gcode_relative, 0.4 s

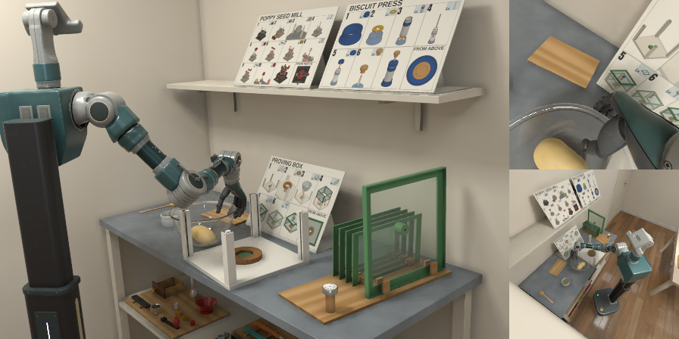R 439 -440 98, -17 45 -88, 70 -57 -43, 50, tips 15 14 124, 21 79 125, 4 79 125, -13 80 121, -28 82 109. Base. Camera -1455 -797 710, 97 12 -23, 11 -99 -5

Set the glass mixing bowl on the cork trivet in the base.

G91 G1 X-4.4 Y5.0 Z-29.1 A0.0 B0.0 C0.0 S50.0
